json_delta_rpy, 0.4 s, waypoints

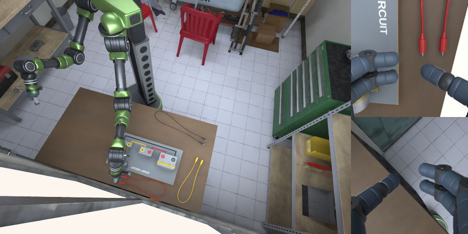R 682 157 1098, 45 -8 -89, 2 -99 10, 23, tips 0 -21 145, 12 19 146, -12 19 146. L 442 817 949, -7 0 -100, 81 59 -6, 24, tips 0 21 130, 12 -20 130, -12 -20 130. Base. Camera 293 1099 2095, -27 -33 -91, -83 56 4

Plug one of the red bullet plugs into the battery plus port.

{"right": {"position": {"x": 0.0, "y": 0.0, "z": -0.2}, "rotation": {"roll": -0.1, "pitch": 0.0, "yaw": 0.0}, "grip": 0.19, "thumb": {"thumb_x": 0.0, "thumb_y": -0.2, "thumb_z": 0.1}, "index": {"index_x": 0.0, "index_y": 0.3, "index_z": 0.1}, "middle": {"middle_x": 0.0, "middle_y": 0.3, "middle_z": 0.1}}, "left": {"position": {"x": 6.1, "y": 15.9, "z": -21.9}, "rotation": {"roll": 0.2, "pitch": -3.8, "yaw": 8.0}, "thumb": {"thumb_x": 0.0, "thumb_y": -0.1, "thumb_z": 0.5}, "index": {"index_x": 0.0, "index_y": -0.1, "index_z": 0.2}, "middle": {"middle_x": 0.0, "middle_y": -0.1, "middle_z": 0.2}}, "base": {"forward": 0.0, "left": -0.1, "turn_left": 0.0}}
